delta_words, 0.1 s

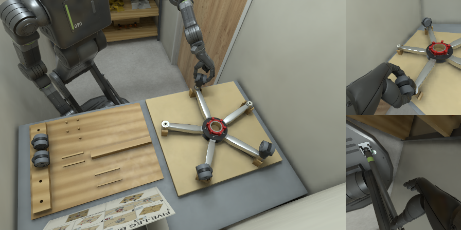R -533 1288 764, -16 54 83, -42 72 -55, 96, tips 15 -12 123, 21 106 124, 4 106 125, -12 107 122, -28 104 102. L 233 810 754, -14 96 -24, -98 -9 20, 44, tips 14 -17 124, 23 -76 126, 6 -76 126, -10 -43 56, -22 -42 51. Base. Camera 1776, 9 84 54, 99 -11 0

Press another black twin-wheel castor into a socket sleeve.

R right 0 tipaway 0t500500500i500500500m500500500r500500500l500500500 L left 8 down 4 away 1 tipnear 2 tipright 6 close 15t503464489i499519496m500518494r500500500l500500500 B500500500
